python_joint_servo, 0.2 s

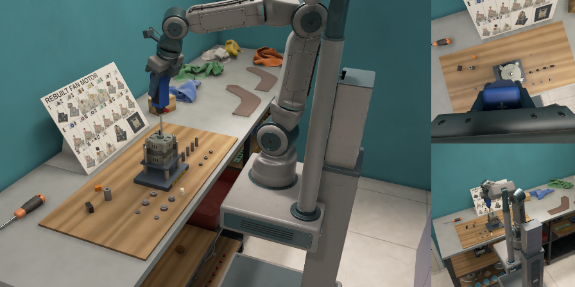R joints 7 -13 28 113 -5 63 35, 410 128 341, 33 -7 -94, -22 -98 0, 42. Torso joints 453. Base. Camera -165 1176 827, 30 -82 -49, -93 -36 2
arm.servo_j([0.123, -0.231, 0.489, 1.967, -0.088, 1.096, 0.619])
arm.gripper.move(0.042)
torso.move(0.453)
base.move(0.000, 0.000, 0.000)

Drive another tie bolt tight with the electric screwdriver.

arm.servo_j([0.136, -0.152, 0.495, 1.883, -0.124, 1.111, 0.623])
arm.gripper.move(0.031)
